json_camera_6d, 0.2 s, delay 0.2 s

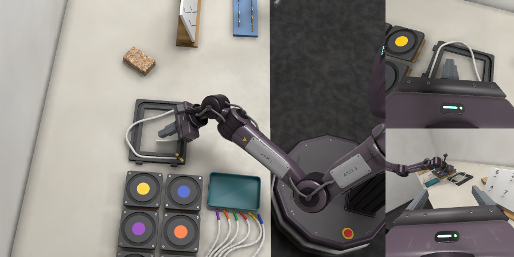R 218 -424 1603, -53 81 -25, -82 -43 37, 110. L -91 16 1539, -76 38 53, -14 -89 44, 0. Camera 1467, 3 -44 -90
{"right": {"position": [0.218, -0.424, 1.603], "rotation": [-0.190, -0.402, -0.896, -0.823, -0.431, 0.369], "gripper": 0.110}, "left": {"position": [-0.091, 0.016, 1.539], "rotation": [-0.638, -0.255, -0.726, -0.139, -0.890, 0.435], "gripper": 0.000}}

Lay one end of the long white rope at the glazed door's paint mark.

{"right": {"position": [0.218, -0.424, 1.603], "rotation": [-0.190, -0.401, -0.896, -0.823, -0.432, 0.368], "gripper": 0.110}, "left": {"position": [-0.088, 0.016, 1.535], "rotation": [-0.637, -0.268, -0.723, -0.116, -0.894, 0.433], "gripper": 0.000}}
